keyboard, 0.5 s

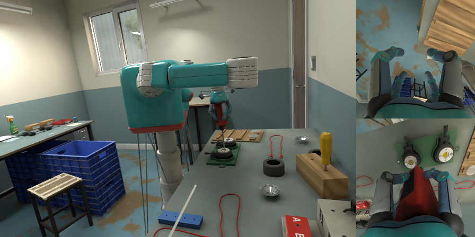R 166 250 981, 2 100 -2, 98 -2 21, 35, tips 0 -23 121, 28 0 122, 0 25 122, -20 0 121. L 245 301 1450, -1 100 0, 56 0 -83, 64, tips 0 39 123, 39 0 123, 0 -38 123, -39 0 123. Base. Camera 453, -3 23 97, 99 13 0

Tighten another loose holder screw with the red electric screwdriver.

R> f1 x15 index 0 -1 -1 ring 0 -1 2
